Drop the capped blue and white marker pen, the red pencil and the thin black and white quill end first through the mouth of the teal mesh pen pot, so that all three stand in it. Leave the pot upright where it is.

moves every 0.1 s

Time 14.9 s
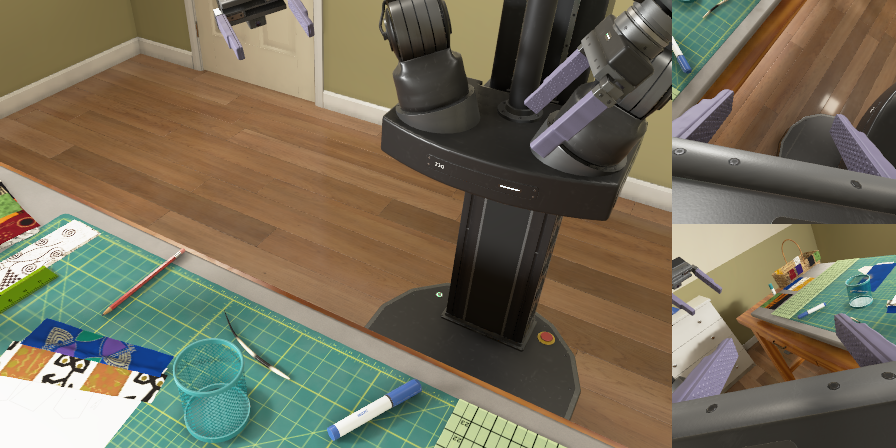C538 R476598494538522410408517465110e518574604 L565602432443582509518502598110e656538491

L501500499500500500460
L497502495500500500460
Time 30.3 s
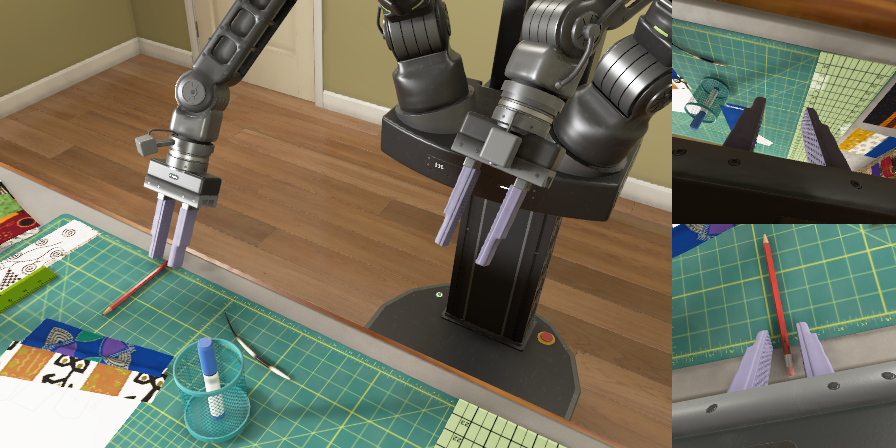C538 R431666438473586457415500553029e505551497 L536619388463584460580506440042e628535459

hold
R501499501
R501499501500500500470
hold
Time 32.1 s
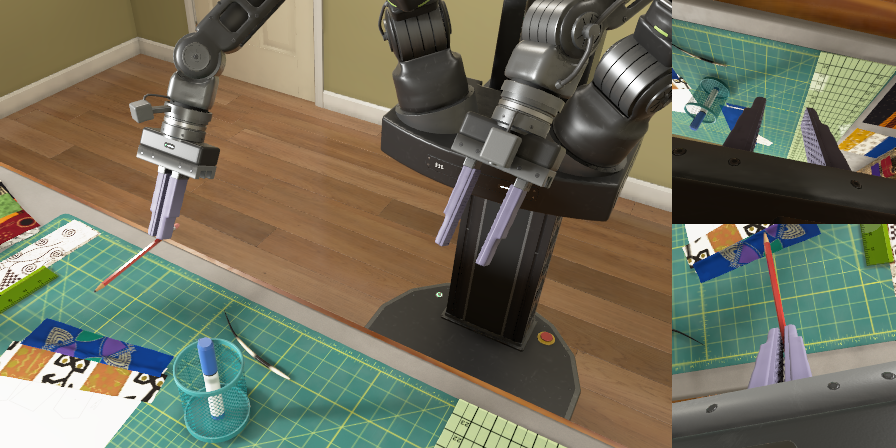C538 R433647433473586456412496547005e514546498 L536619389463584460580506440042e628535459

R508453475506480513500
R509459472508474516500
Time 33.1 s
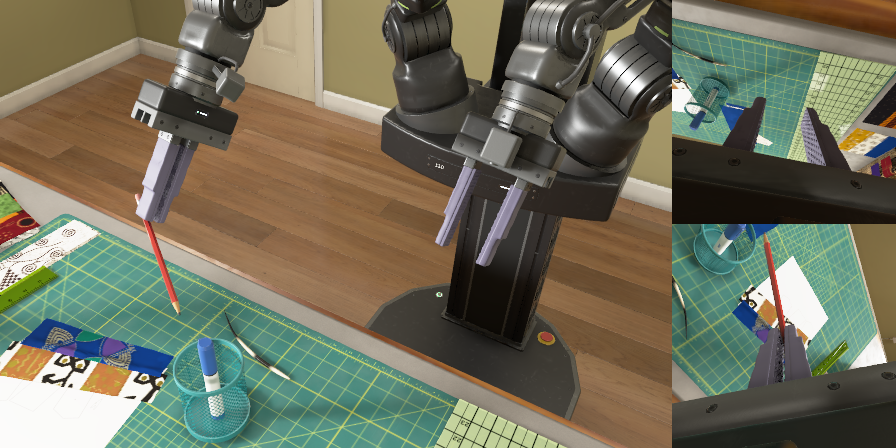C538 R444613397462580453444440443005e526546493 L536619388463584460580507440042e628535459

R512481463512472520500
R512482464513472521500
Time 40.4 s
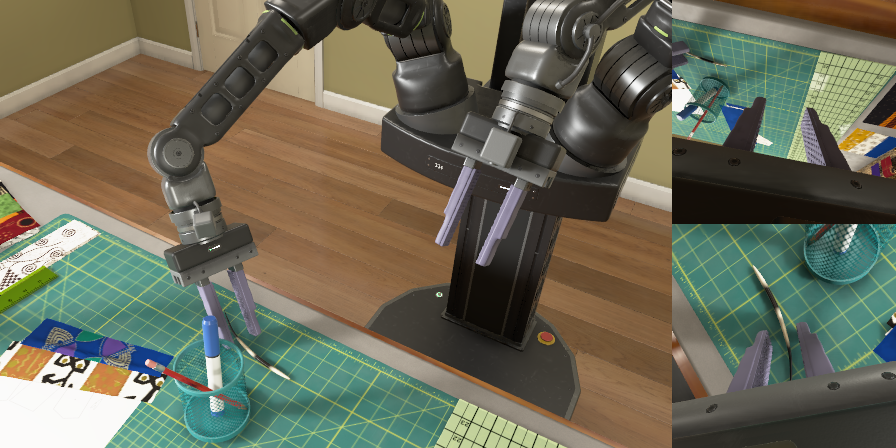C538 R467667397529586458418500443030e501572480 L536619388463584460580507440042e628535459

hold
hold
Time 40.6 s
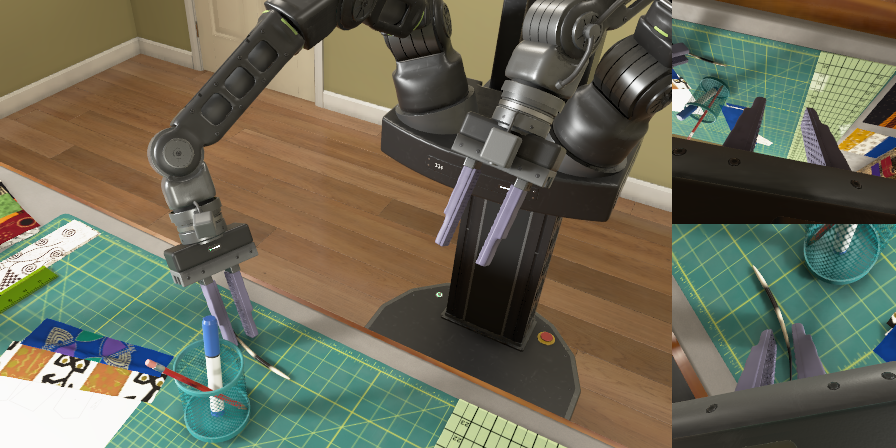C538 R466667397529586458418500443020e501572480 L536619388463584460580507440042e628535459

hold
hold
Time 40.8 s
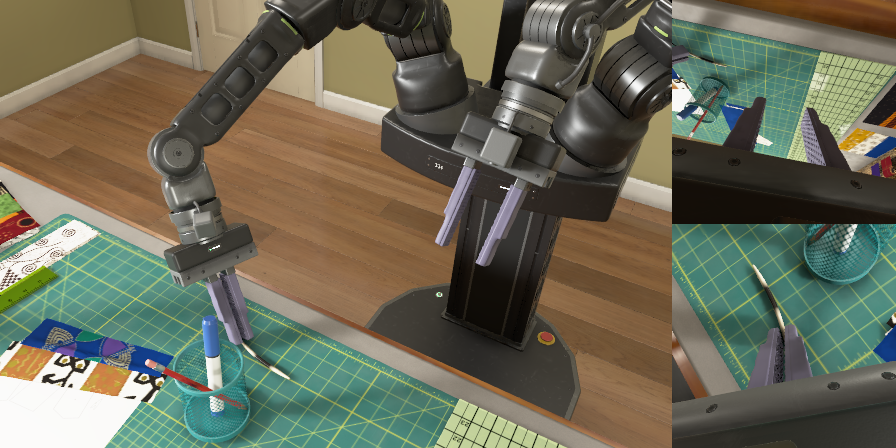C538 R466667397529586458418500443005e501572480 L536619388463584460580507440042e628535459

hold
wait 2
R500493501
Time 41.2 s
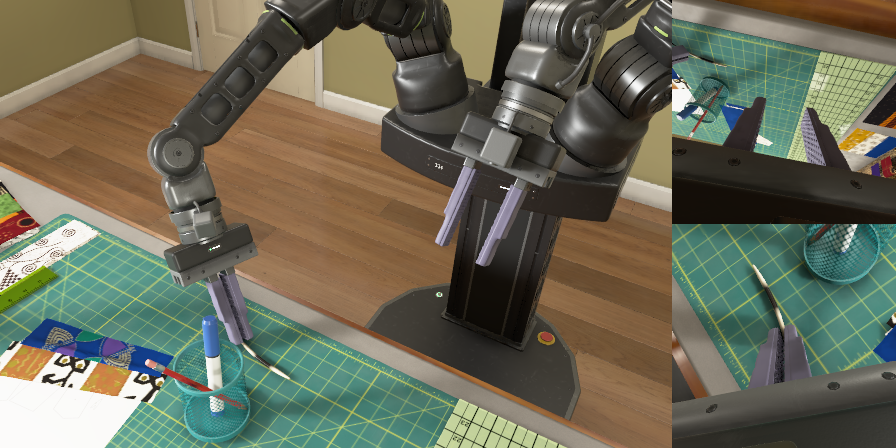C538 R466667397529586458418500443004e501572480 L536619388463584460580507440042e628535459

R500485500
R500474499
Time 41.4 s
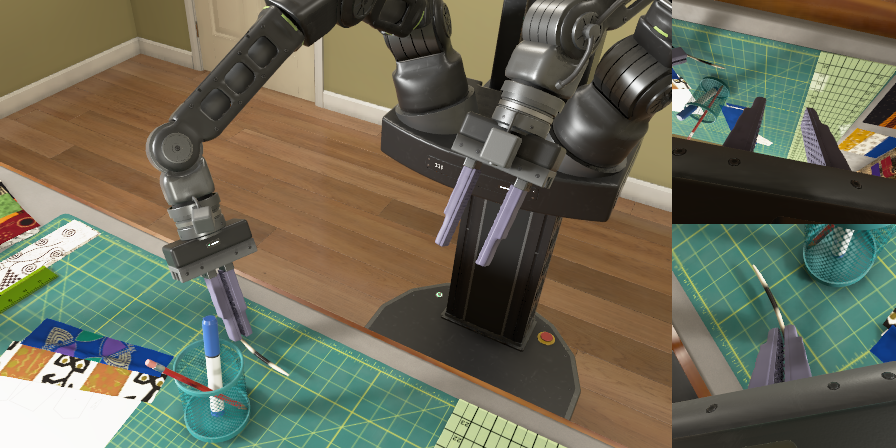C538 R466664397529586458418500443004e502571481 L536619388463584460580507440042e628535459

R500464497499499501500
R498455492497494506500
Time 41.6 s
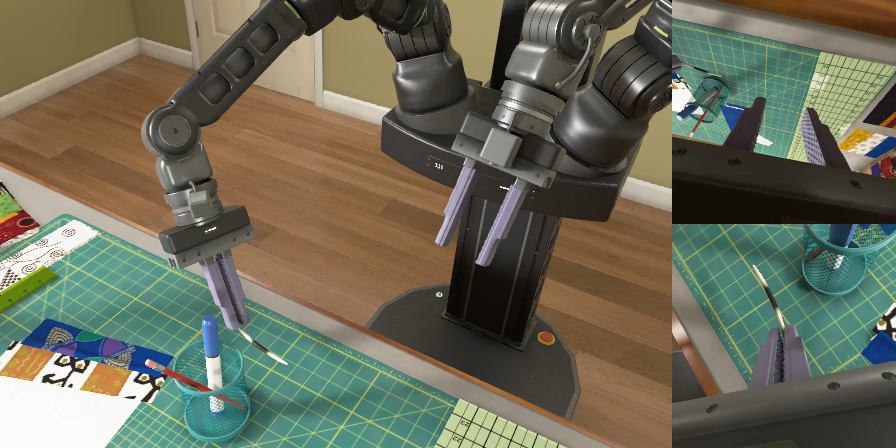C538 R466656396528586458418499442004e503568482 L536619388463584460580507440042e628535459

R496450488494488511500
R495452484491483517500
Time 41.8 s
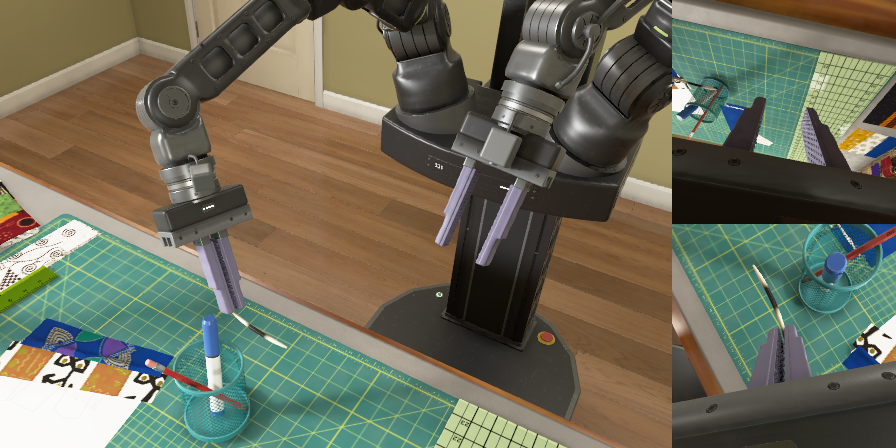C538 R465646394525586457424490436004e504565483 L536619388463584460580507440042e628535459

R494457482489478522500
R493462481489476525500
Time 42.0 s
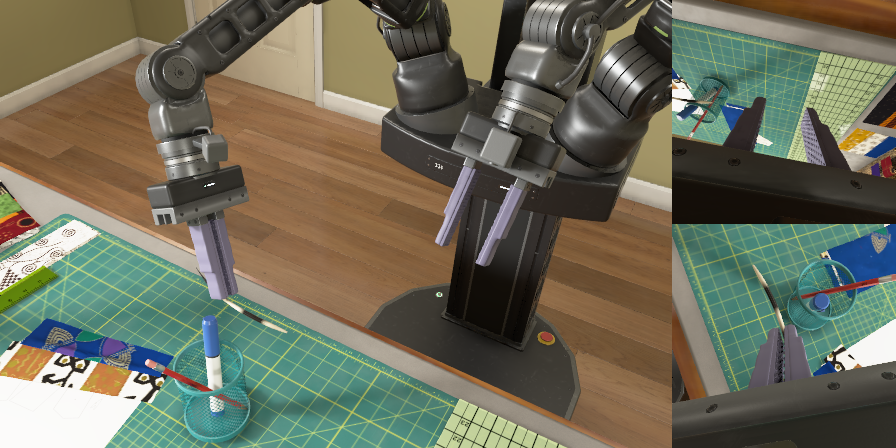C538 R464636390518586453438473426004e506562485 L536619388463584460580507440042e628535459

R493465480490476526500
R492468478491476526500e509497497
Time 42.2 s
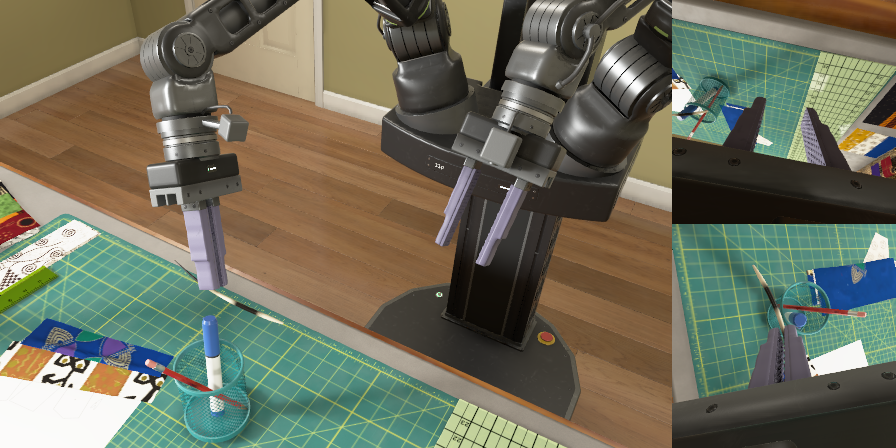C538 R462629385511585449460457419004e508560485 L536619388463584460580507440042e628535459

R493470477492476527500
R492474477494476528500
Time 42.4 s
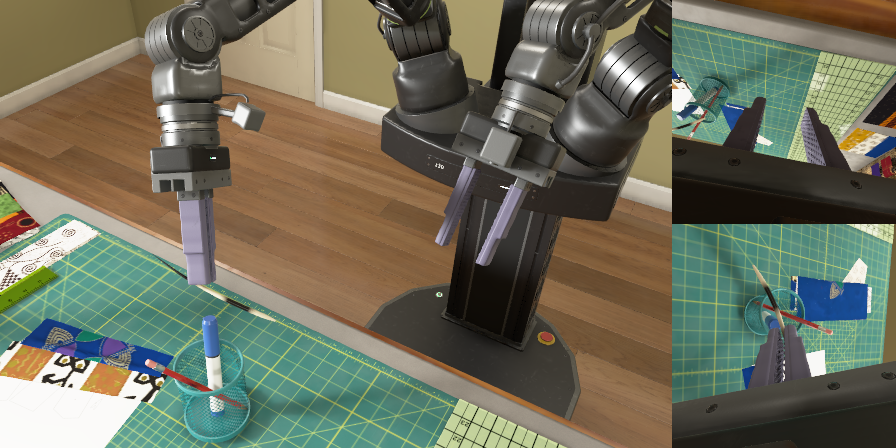C538 R460622380503584445485446417004e510560484 L536619388463584460580507440042e628535459

R492476477495476529500
R492480478497477530500
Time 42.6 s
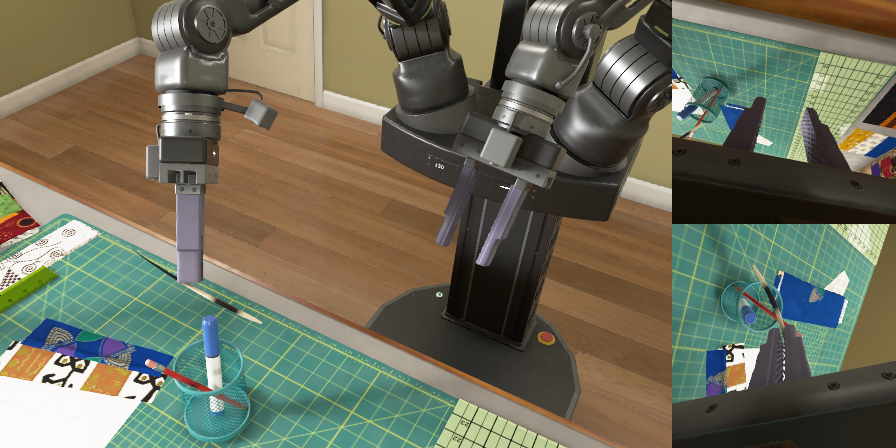C538 R458617375496582442513443419004e511560483 L536619388463584460580507440042e628535459

R492483479498477531500
R493487481499477532500
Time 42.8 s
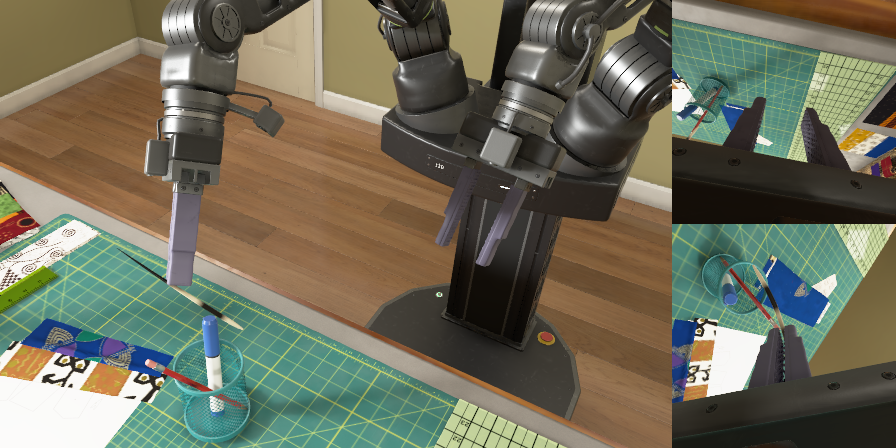C538 R456613370487579440540448424004e512561482 L536619388463584460580507440042e628535459

R494490483500478531500
R495495486502480530500
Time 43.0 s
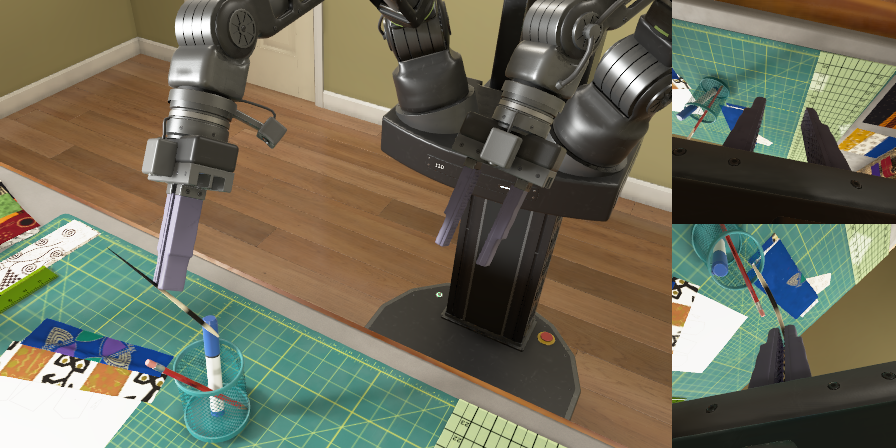C538 R455611366480575437563461433004e513561481 L536619388463584460580507440042e628535459

R495499489503482528500
R498505494502488519500
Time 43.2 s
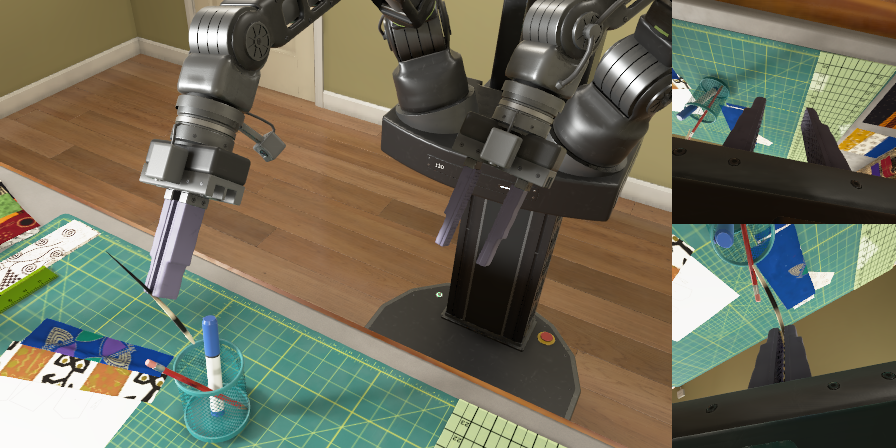C538 R454611363473571435579477442004e515561480 L536619388463584460580507440042e628535459

R500508498501495510500
R500505501
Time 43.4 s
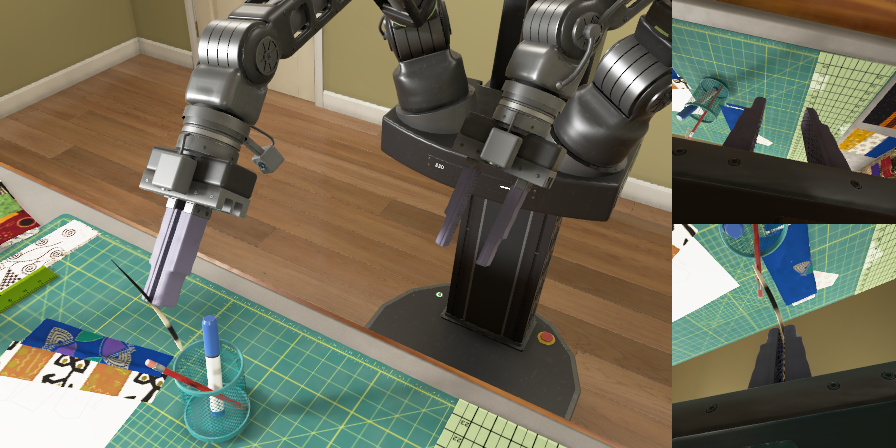C538 R454613362470569435583485446004e516561480 L536619388463584460580507440042e628535459

R501501501500500501500
hold
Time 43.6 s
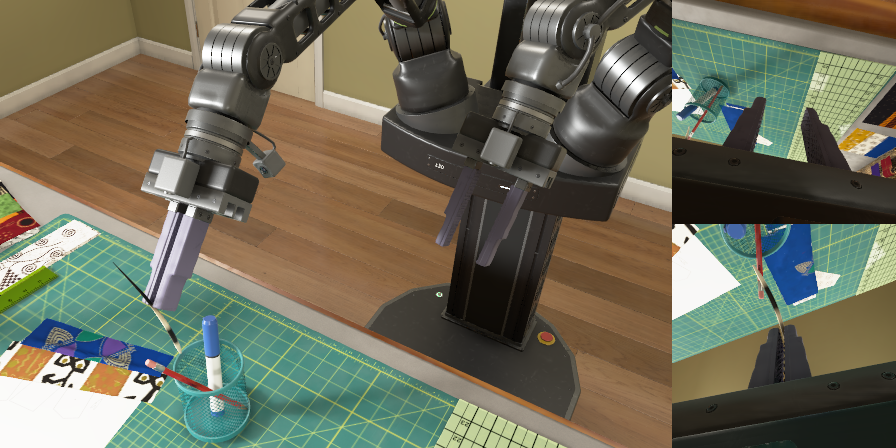C538 R454614362469569435583486446004e517560480 L536619388463584460580507440042e628535459

hold
R500500502
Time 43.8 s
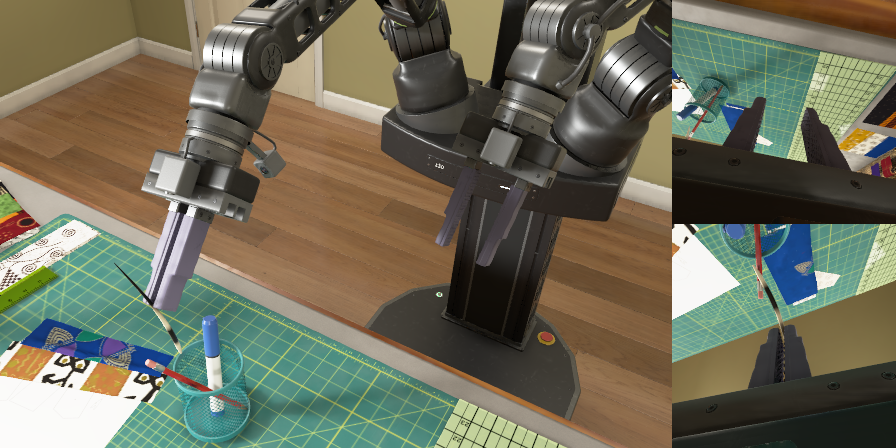C538 R454614362469569435583486446004e517561480 L536619388463584460580507440042e628535459

hold
R500502502
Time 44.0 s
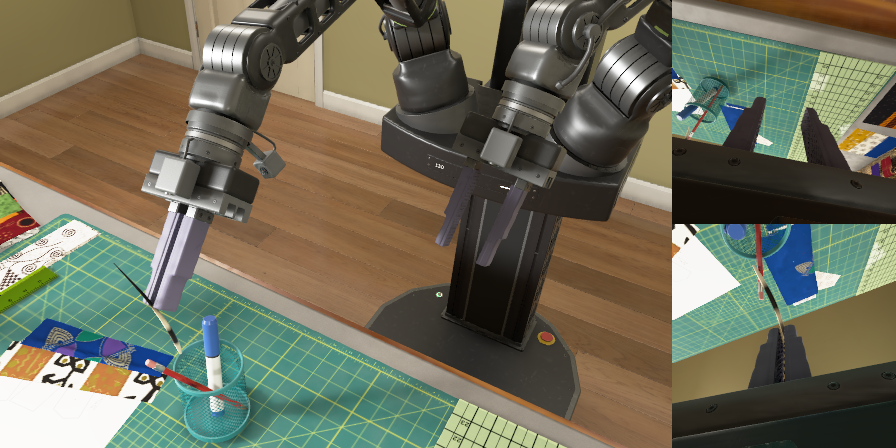C538 R454614362469569435583486446004e517560480 L536619388463584460580507440042e628535459

R500506503500500499500
R500514505499500499500
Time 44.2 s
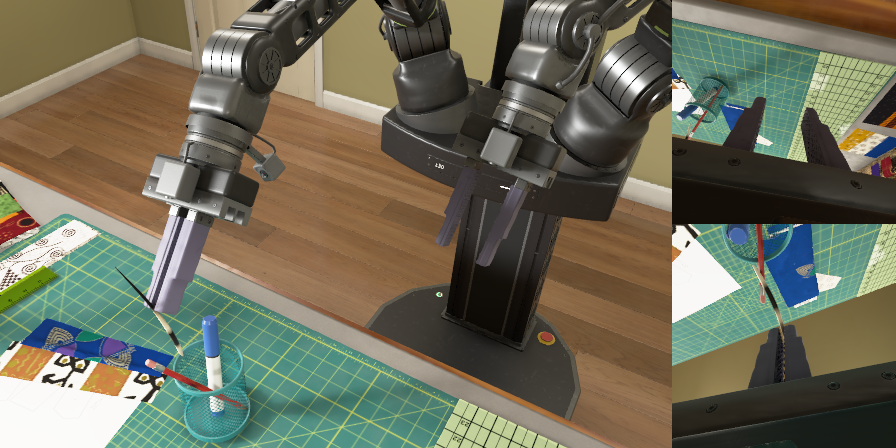C538 R454616362470569435583485446004e516560480 L536619388463584460580507440042e628535459

R500522507499501499500
R502528509499501499500
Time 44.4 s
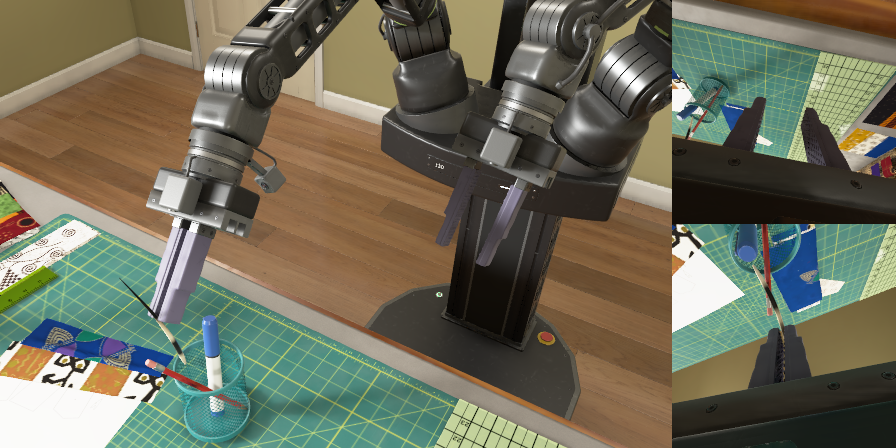C538 R454622364470569434582484445004e516560481 L536619388463584460580507440042e628535459

R504530509
R504528508
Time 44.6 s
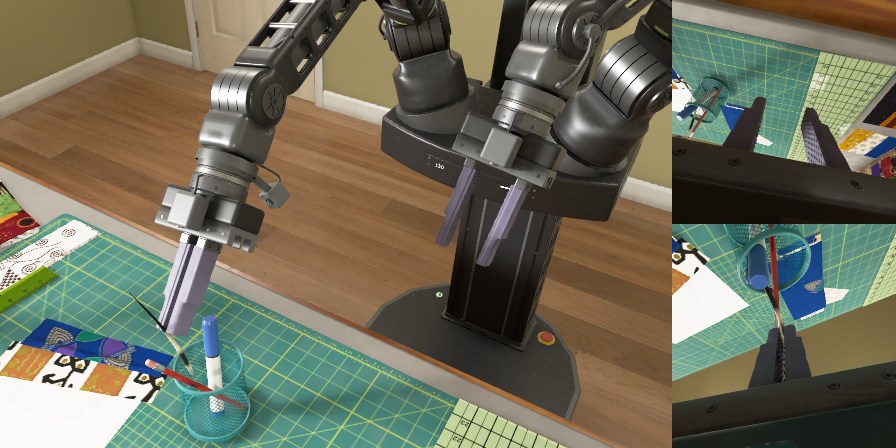C538 R454629366470569434582483445004e516559482 L536619388463584460580507440042e628535459

R504525507
R502519506
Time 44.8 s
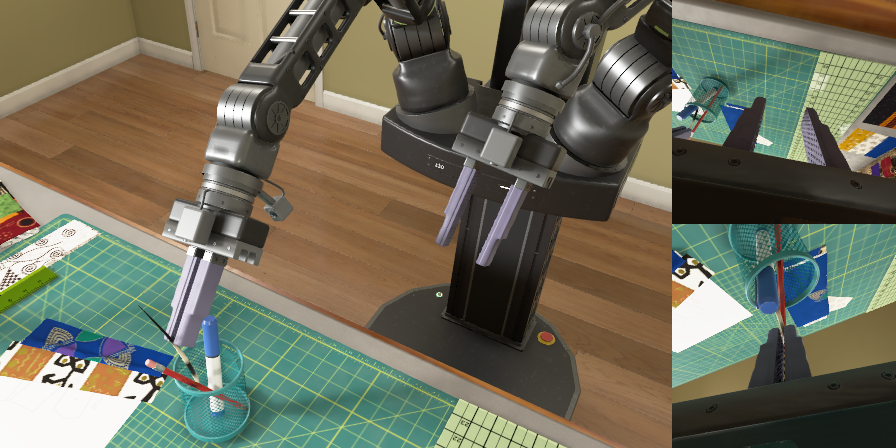C538 R455634367470569434582483445004e515559482 L536619388463584460580507440042e628535459

R502513504
R501507503500500500525
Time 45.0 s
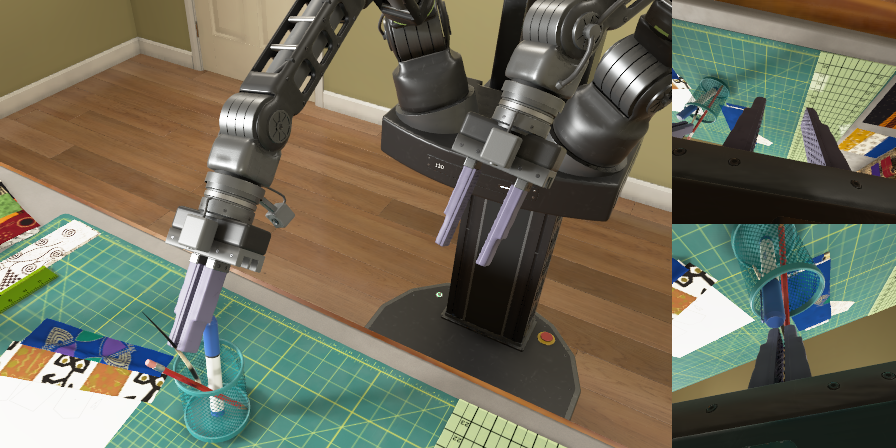C538 R455636367470569434582483445004e515560482 L536619388463584460580507440042e628535459

R501502502
hold
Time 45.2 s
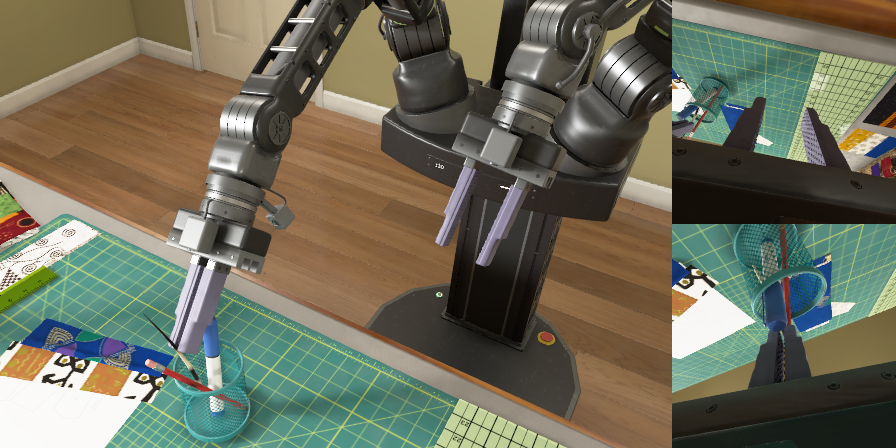C538 R455637368470569434582483445004e515560482 L536619388463584460580507440042e628535459

hold
R500499501
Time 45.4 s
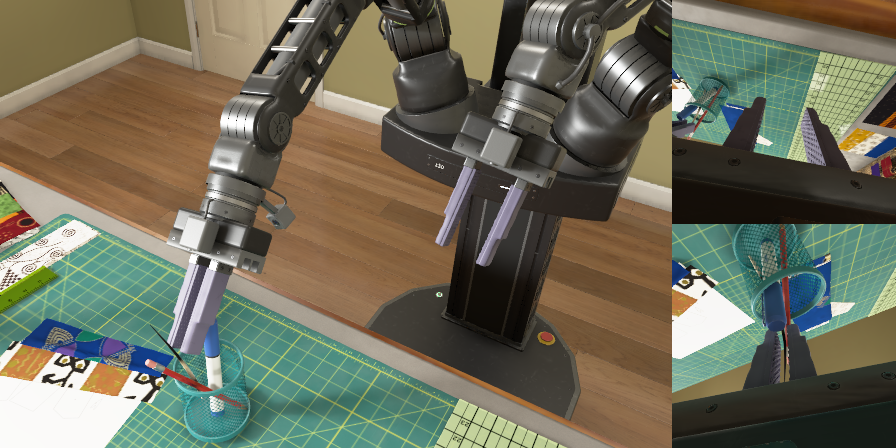C538 R455637368470569434582483445015e515560482 L536619388463584460580507440042e628535459

hold
hold
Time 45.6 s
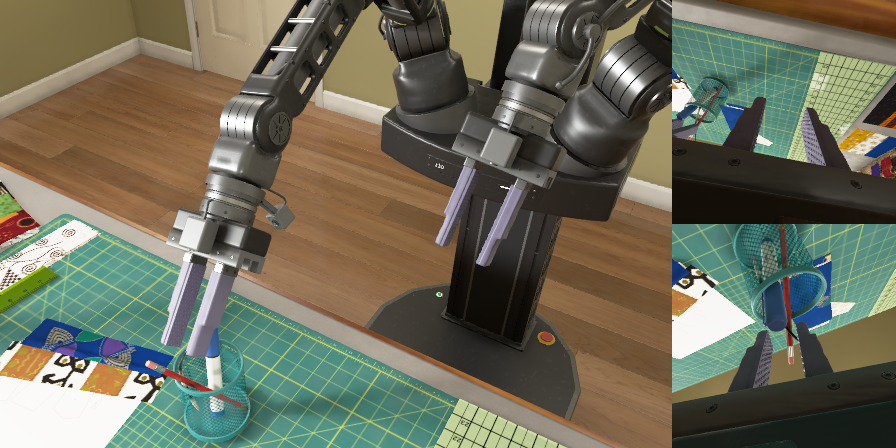C538 R455637368470569434582483445029e515560482 L536619388463584460580507440042e628535459

hold
hold
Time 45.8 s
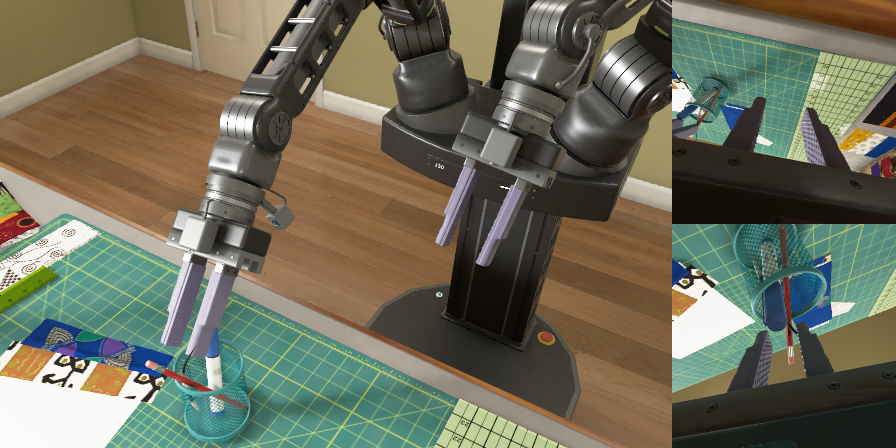C538 R455637368470569434582483445029e515560482 L536619388463584460580507440042e628535459

hold
hold
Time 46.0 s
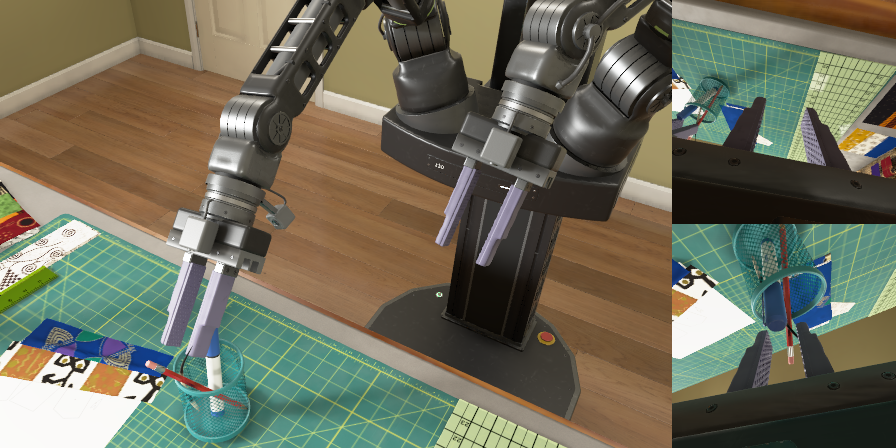C538 R455637368470569434582483445029e515560482 L536619388463584460580507440042e628535459

R502493504
R503485508500500500540
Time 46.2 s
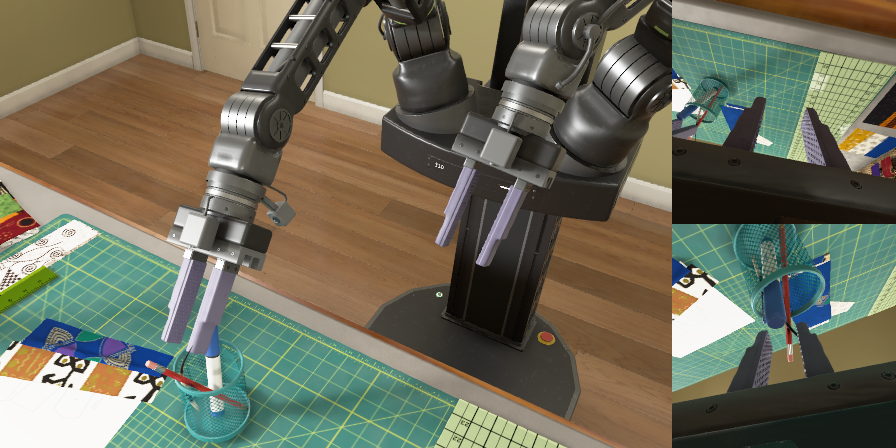C538 R456636368470569434582483445029e515559482 L536619388463584460580507440042e628535459

R505474513501500499540
R507466516503500498540
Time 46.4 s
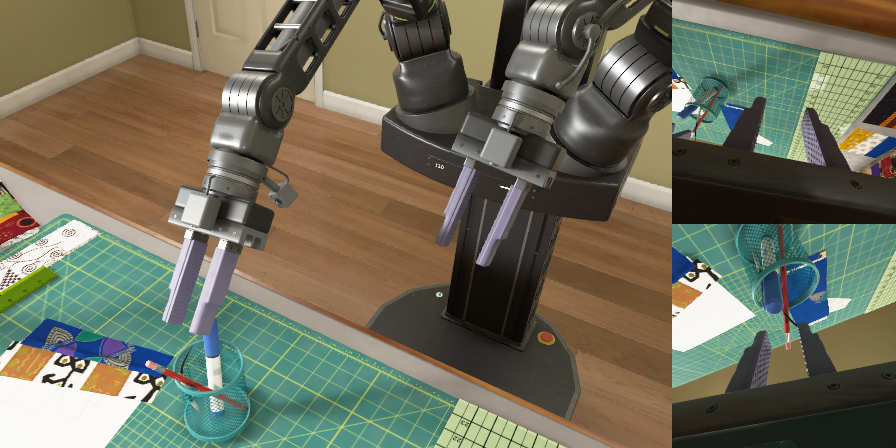C538 R456631370470569434582483445032e516555485 L536619388463584460580507440042e628535459

R509462518506500497540
R510461520508500497540e513488509
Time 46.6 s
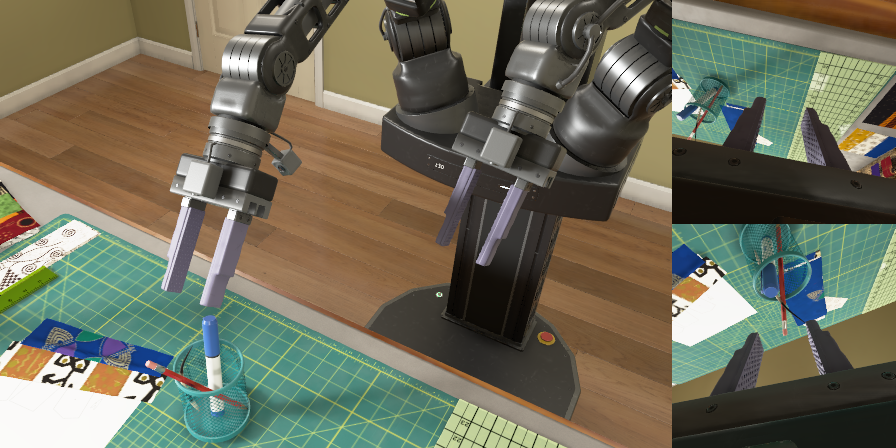C538 R458623374472572437582484445050e518552488 L536619388463584460580507440042e628535459

R509462520509500496540e511492506
R508465518508500496540
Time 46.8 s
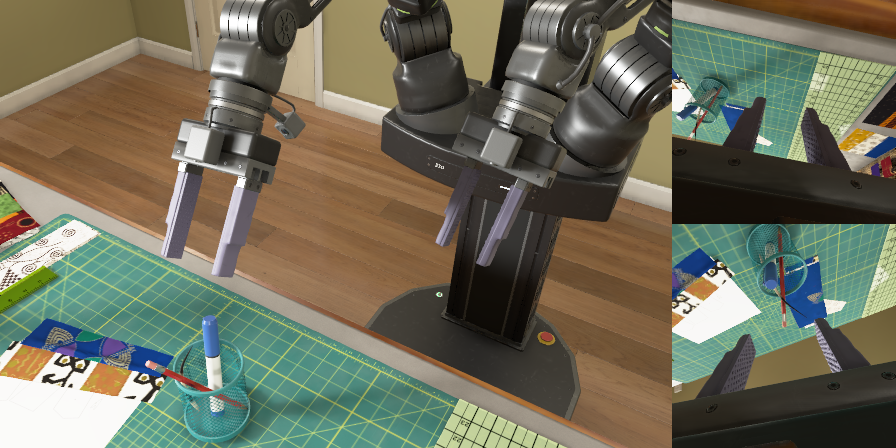C538 R461613379474578443581485444073e521549490 L536619388463584460580507440042e628535459

R506473514506500497540
R504482509503500499533
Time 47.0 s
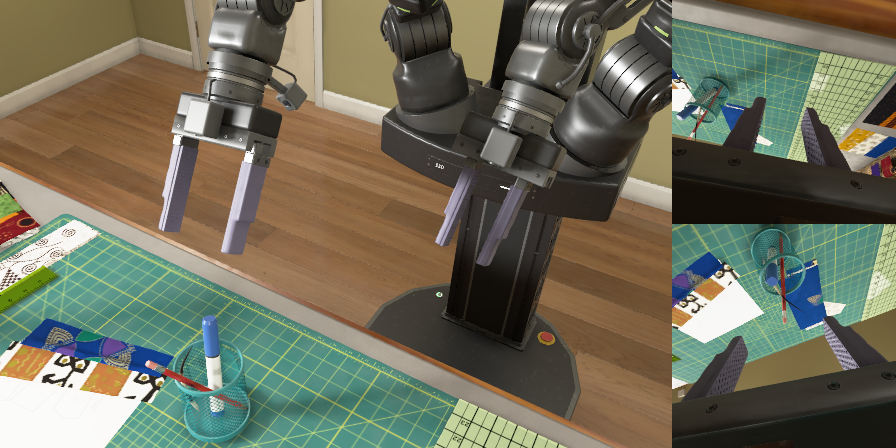C538 R462608382476581446581486443091e522548491 L536619388463584460580507440042e628535459

R502491505
hold
